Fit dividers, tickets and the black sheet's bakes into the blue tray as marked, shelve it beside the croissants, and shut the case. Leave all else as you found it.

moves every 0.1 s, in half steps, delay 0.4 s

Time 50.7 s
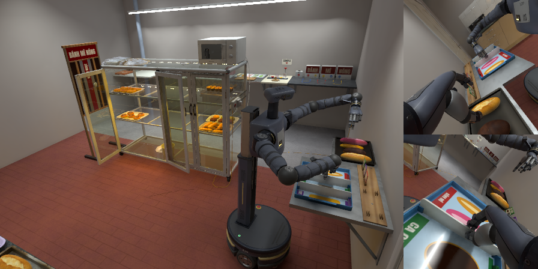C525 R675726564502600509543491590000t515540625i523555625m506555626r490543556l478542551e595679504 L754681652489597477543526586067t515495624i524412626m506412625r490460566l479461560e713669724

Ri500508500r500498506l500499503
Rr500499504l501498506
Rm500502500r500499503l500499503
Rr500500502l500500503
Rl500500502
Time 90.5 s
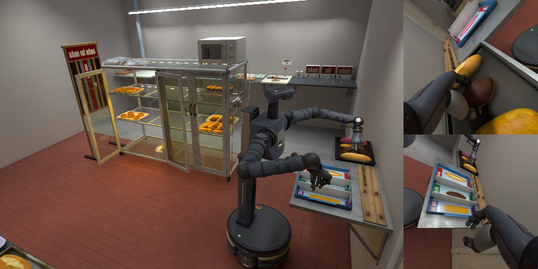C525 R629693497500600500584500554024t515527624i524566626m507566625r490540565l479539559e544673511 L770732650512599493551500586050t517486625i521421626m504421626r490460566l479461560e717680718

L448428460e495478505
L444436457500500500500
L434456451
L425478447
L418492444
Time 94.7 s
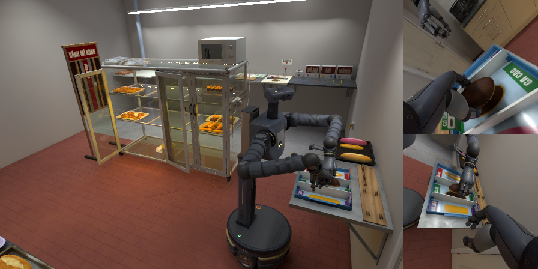C525 R629693497500600500584500554024t515527624i524566626m507566625r490540565l479539559e545673511 L670722551508598484547510588049t517486625i521421626m504421626r490460566l479461560e721671646

L500506502
hold
hold
hold
hold
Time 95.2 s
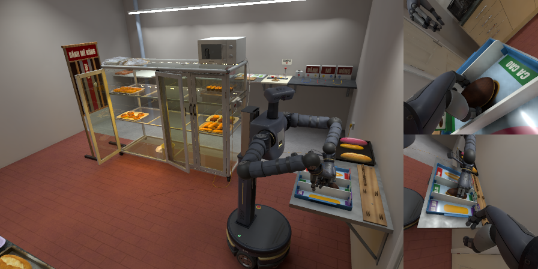C525 R629693497500600500584500554024t515527624i524566626m507566625r490540565l479539559e544673511 L671732550508598484547511588049t517486625i521421626m504421626r490460566l479461560e721675646

Lt498505500i503495500m502495500
Lt497510499i503490499m503489499
Lt497511499i504489499m503488499
Lt498507500i501494500m501494500
Lt500504500i500499500m499500500
Li499502500
L500498502m499502500
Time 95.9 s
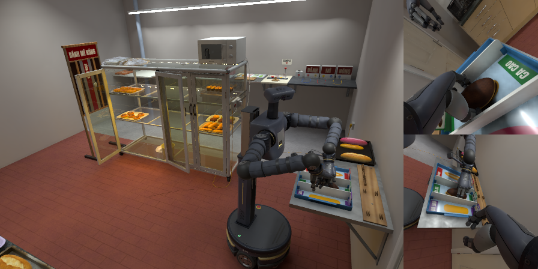C525 R629693497500600500584500554024t515527624i524566626m507566625r490540565l479539559e544673511 L671732551507598484547511588054t516488625i523419626m505419626r490460566l479461560e721676646

L500486502t501501500m500501500
L500470502
L500452502
L500438502
L508428510
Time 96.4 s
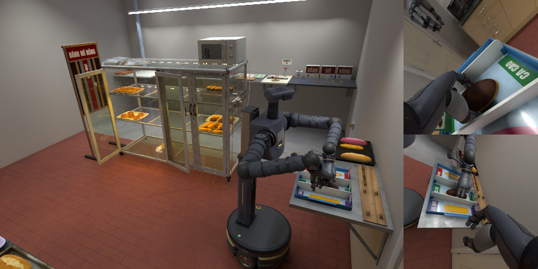C525 R629693497500600500584500554024t515527624i524566626m507566625r490540565l479539559e544673511 L671732550508598484547510588067t515494624i524412625m506412625r490460566l479461560e721675646

L521426522t500499500
L540446542502498498500e513466550
L556472561503498497500e520484573
L568490575504498499500e521500589
L573496580504498499500e516502595
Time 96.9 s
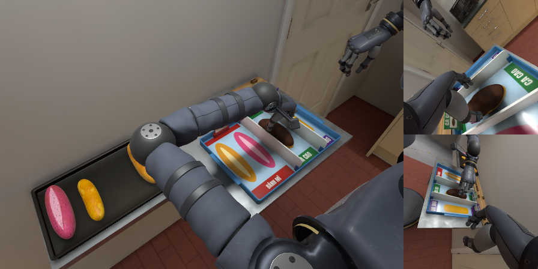C549 R619622423500600500401500488024t515527624i524566626m507566625r490540565l479539559e690602373 L558647392500598518419511442068t515495624i524412625m506412625r490460566l479461560e470597328

L397498459495498504500
L398498461495498504500
L399498460
L399498460497498502500
L397498459495498504500e473506417
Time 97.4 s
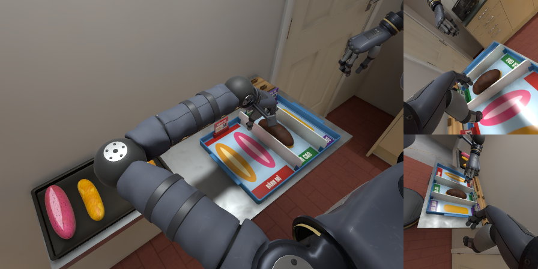C549 R619622423500600500401500488024t515527624i524566626m507566625r490540565l479539559e689602373 L537640384498599517420508440067t515494624i524412625m506412625r490460566l479461560e457594311

L398496461497498505500e479504422
L398496461e484506421
L399498460497498502500
L399498460495498504500
L398496461
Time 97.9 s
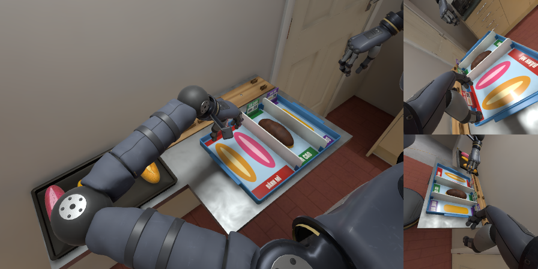C549 R619622423500600500401500488024t515527624i524566626m507566625r490540565l479539559e689602373 L509639373495599514421504439067t515494624i524412625m506412625r490460566l479461560e447597288

L398496461497498505500
L398498461
L399496460495498504500e503502455
L399498460495498504500e503498462
L398498461e504498469
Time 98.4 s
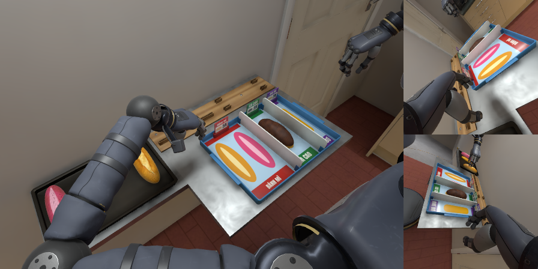C549 R619622423500600500401500488024t515527624i524566626m507566625r490540565l479539559e690602373 L481638362492599511422501438067t515494624i524412625m506412625r490460566l479461560e444600268

L398496461498498504500
L398496461497498505500
L399498460495498504500
L399498460495498504500
L398496461
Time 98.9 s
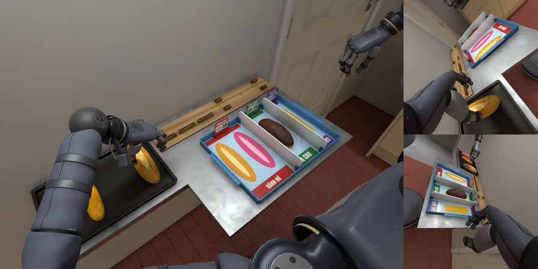C549 R619622423500600500401500488024t515527624i524566626m507566625r490540565l479539559e690602373 L453637351489599509423497436067t515494624i524412625m506412625r490460566l479461560e444601257

L398496461498498504500
L399500460497498505500e498490520
L404506459497498505500
L408516458
L416536454
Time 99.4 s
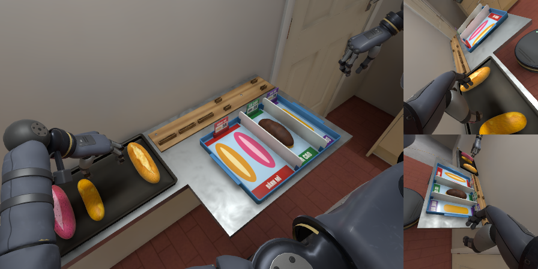C549 R619622423500600500401500488024t515527624i524566626m507566625r490540565l479539559e690602373 L426636340486599506424493435067t515494624i524412625m506412625r490460566l479461560e444601255

L426550451
L446542461
L467528478
L487512490
hold
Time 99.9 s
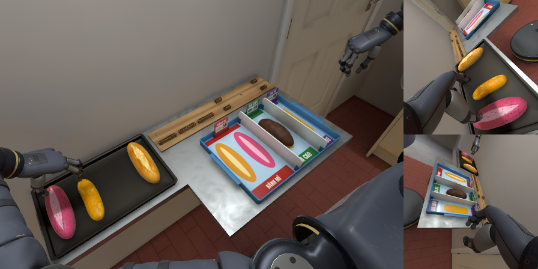C549 R619622423500600500401500488024t515527624i524566626m507566625r490540565l479539559e690602373 L400640328484599504425491434067t515494624i524412625m506412625r490460566l479461560e444601261

hold
L500500500
hold
hold
L504512502498506501500t500502500i500497500m500497500
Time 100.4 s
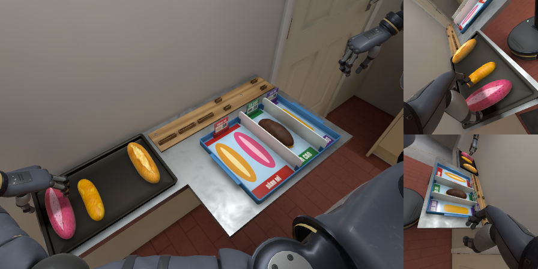C549 R619622423500600500401500488024t515527624i524566626m507566625r490540565l479539559e690602373 L392647322483599504425490435067t515494624i524412625m506412625r490460566l479461560e444603265

L507526502498512501500
L507536502500512500500i500498500
L507540502500508500500
L505538503
L504534502
L503530500e499504498
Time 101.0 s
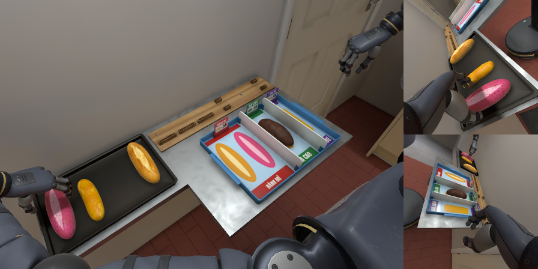C549 R619622423500600500401500488024t515527624i524566626m507566625r490540565l479539559e690602373 L393650322483598504422489438070t515495624i524410625m506410625r490460566l479461560e444604265

L501524502
L500516500
L500510500
L500506500
hold
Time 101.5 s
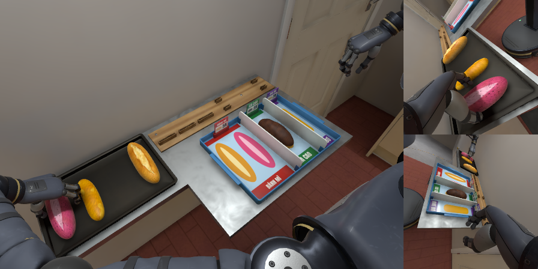C549 R619622423500600500401500488024t515527624i524566626m507566625r490540565l479539559e690602373 L394660323483598505420489441071t515496624i524410625m506410625r490460566l479461560e444607265

hold
hold
Lt502487500i497513500m498511500
hold
Li498511500m498511500
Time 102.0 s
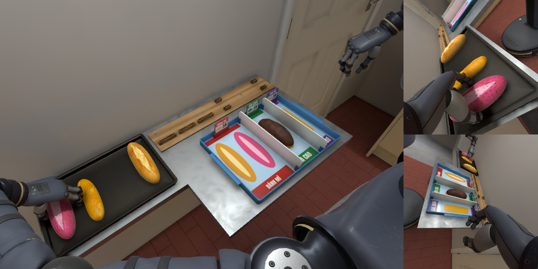C549 R619622423500600500401500488024t515527624i524566626m507566625r490540565l479539559e690602373 L394662323483598505420489441071t515496624i524410625m506410625r490460566l479461560e444607265

Lm499506500
hold
hold
hold
hold
hold
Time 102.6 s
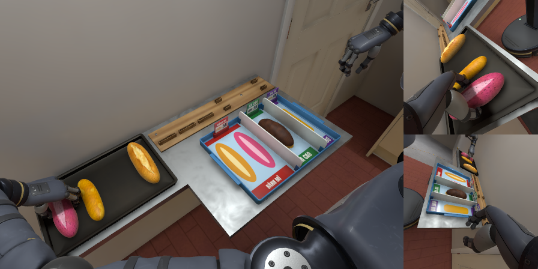C549 R619622423500600500401500488024t515527624i524566626m507566625r490540565l479539559e690602373 L394662323483598505420489441050t517486625i521421625m504421625r490460566l479461560e444607265

L502486499
L503470500
L512458506
L527450512
L550446519
L569444527
L582448530
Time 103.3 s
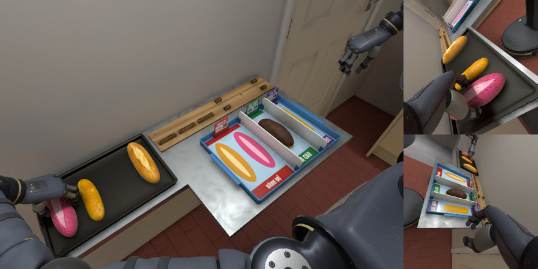C549 R619622423500600500401500488024t515527624i524566626m507566625r490540565l479539559e690602373 L394658323483598505420489441048t517486625i521422625m504422625r490460566l479461560e444606264

L586454532
L590468533e506490475
L594482533e505490478
L599492532
L600498530
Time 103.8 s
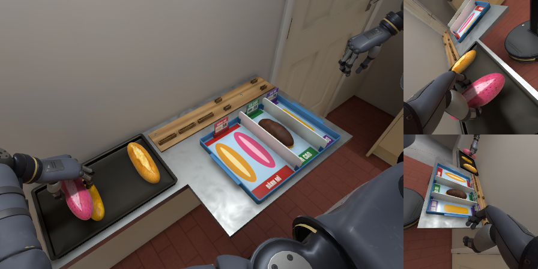C549 R619622423500600500401500488024t515527624i524566626m507566625r490540565l479539559e690602373 L411644330482598505420488441048t517486625i521422625m504423625r490460566l479461560e444603256

L600500530
L600500530
L599498532
L599498532
L600500530e497490528
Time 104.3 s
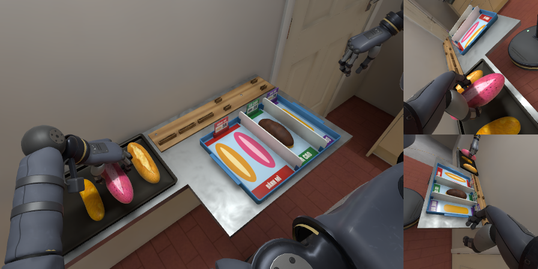C549 R619622423500600500401500488024t515527624i524566626m507566625r490540565l479539559e689602373 L434641338482598505420488441048t517486625i521422625m504423625r490460566l479461560e445602251

L600500530
L600498530
L600500530
L599500532
L599500532e501486566
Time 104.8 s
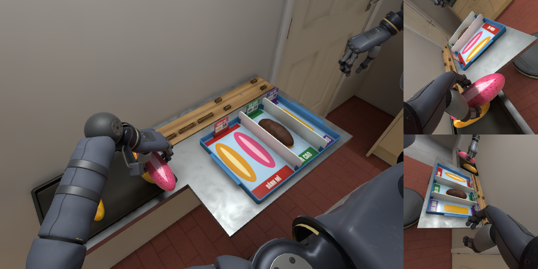C549 R619622423500600500401500488024t515527624i524566626m507566625r490540565l479539559e689602373 L462641346483598504420488441048t517485625i521422625m504423625r490460566l479461560e445601255

L602500532e504482573
L600498530502500499500e506486572
L595498530507500492500e508494562
L588500530509502485500e508502552
L582500530515502478500e506512536
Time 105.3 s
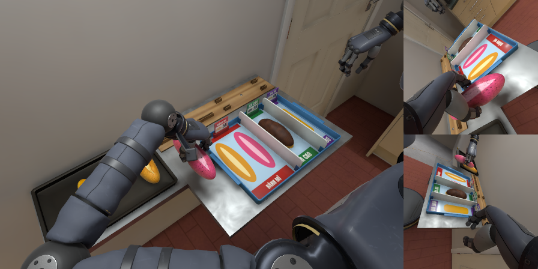C549 R619622423500600500401500488024t515527624i524566626m507566625r490540565l479539559e690602373 L491641355482598504420488441048t517485625i521422625m504423625r490460566l479461560e444599269

L576500529520502474500
L571504528522502473500
L568510531519502475500
L563518534510502484500
L556524535
